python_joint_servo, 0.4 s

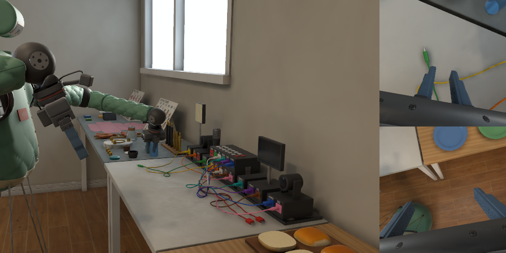R joints 102 116 -79 144 -83 83 -162, 394 -524 352, 41 8 -91, 20 -98 0, 110. L joints 67 71 -79 115 67 -105 152, 627 509 93, -12 39 -91, 95 32 1, 26. Torso joints 634. Base. Camera 498 -1392 549, 17 97 -17, 99 -17 2
right.servo_j([1.781, 2.016, -1.382, 2.508, -1.452, 1.448, -2.833])
right.gripper.move(0.110)
left.servo_j([1.169, 1.244, -1.372, 2.006, 1.171, -1.825, 2.649])
left.gripper.move(0.026)
torso.move(0.634)
base.move(0.000, 0.000, 0.000)

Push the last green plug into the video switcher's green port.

right.servo_j([1.780, 2.014, -1.384, 2.507, -1.454, 1.447, -2.832])
left.servo_j([1.097, 1.299, -1.355, 2.002, 1.293, -1.829, 2.993])
